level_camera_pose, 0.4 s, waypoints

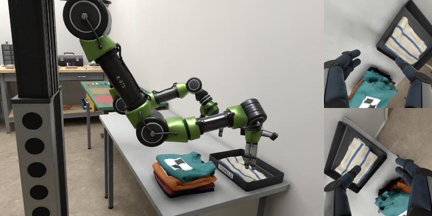R 375 434 879, 13 99 9, -42 14 -90, 78, tips 0 -48 146, 12 47 147, -12 47 147. L 253 414 1104, 15 99 1, 80 -12 -59, 79, tips 0 49 146, 12 -47 147, -12 -47 147. Base. Camera 1372, 1 27 96, 100 -5 0
R594608470513599509458514410078t500500500i500500500m500500500 L563604526515599501580488441079t500500500i500500500m500500500 B500500500

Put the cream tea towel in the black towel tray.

R597603455508600505476507403079i500501500m500501500 L553593535510600503574495433080t500501500i500499500m500499500
